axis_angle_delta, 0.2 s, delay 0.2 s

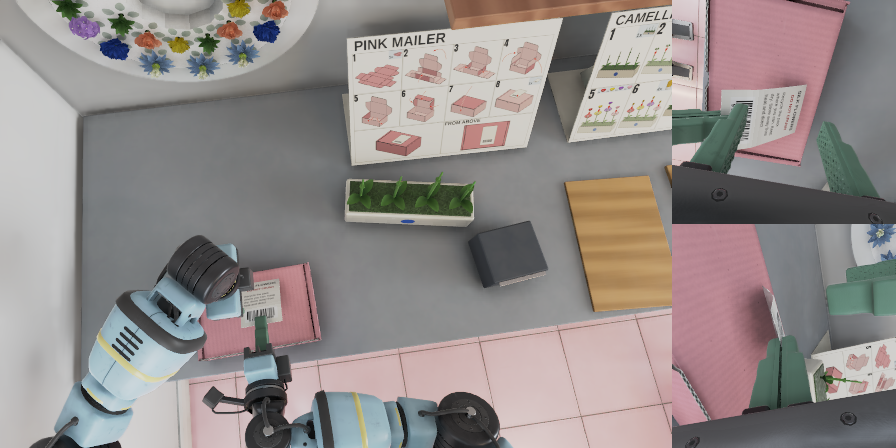R 523 159 150, 88 4 -47, 47 0 89, 0. L 583 192 194, -1 0 -100, 100 0 -1, 60. Base. Camera 451 35 1015, 27 -4 -96, -14 -99 0

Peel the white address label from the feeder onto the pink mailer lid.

right position: -1.6 -0.1 -3.5; gripper: 0.0
left position: 0.0 0.0 0.0
base: 0.0 0.0 0.0
